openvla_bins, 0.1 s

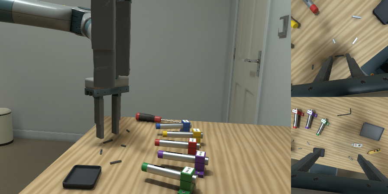R -44 -36 369, -2 98 19, -6 19 -98, 128. L -114 104 778, -3 98 19, -68 12 -72, 47. Camera 1088, 2 -98 -19

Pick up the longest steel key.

128 128 128 128 128 128 255 128 130 128 128 128 128 93
